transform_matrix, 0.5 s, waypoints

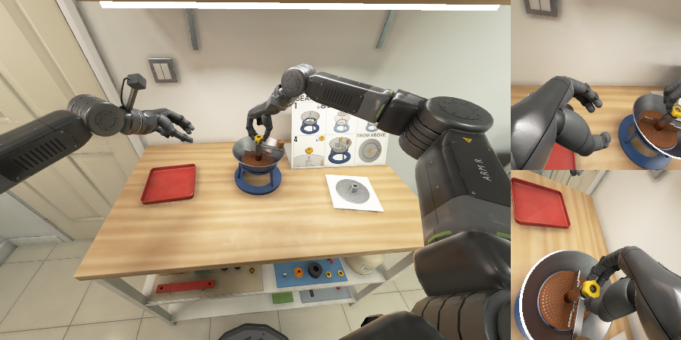R 596 -232 198, 0 -1 -100, 79 61 0, 20, tips 14 29 124, 25 65 126, 6 64 125, -10 41 57, -22 41 51. L 615 -11 243, -6 -70 -71, -100 9 0, 40, tips 15 -19 124, 24 -74 125, 7 -75 125, -10 -41 66, -21 -39 60. Base. Head -20 41. Camera 88 -31 550, 69 -25 -68, -34 -94 1
right matrix: -0.611 0.791 0.005 0.596 0.791 0.611 -0.013 -0.232 -0.013 -0.004 -1.000 0.198; gripper: 0.020; thumb: 0.014 0.029 0.124; index: 0.025 0.065 0.126; middle: 0.006 0.064 0.125; ring: -0.010 0.041 0.057; little: -0.022 0.041 0.051
left matrix: -0.065 -0.996 -0.065 0.615 -0.707 0.092 -0.701 -0.011 0.704 0.000 -0.710 0.243; gripper: 0.040; thumb: 0.015 -0.019 0.124; index: 0.024 -0.074 0.125; middle: 0.007 -0.075 0.125; ring: -0.010 -0.041 0.066; little: -0.021 -0.039 0.060
base: 0.000 0.000 0.000
head: -0.346 0.719

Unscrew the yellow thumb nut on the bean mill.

right matrix: -0.999 0.050 -0.001 0.594 0.050 0.999 -0.004 -0.230 0.000 -0.004 -1.000 0.197; gripper: 0.021; thumb: 0.014 0.028 0.124; index: 0.025 0.066 0.126; middle: 0.006 0.065 0.125; little: -0.021 0.041 0.051
left matrix: -0.066 -0.996 -0.064 0.614 -0.706 0.092 -0.702 -0.011 0.705 -0.001 -0.709 0.243; gripper: 0.041; index: 0.024 -0.074 0.126; ring: -0.010 -0.040 0.067; little: -0.021 -0.039 0.059
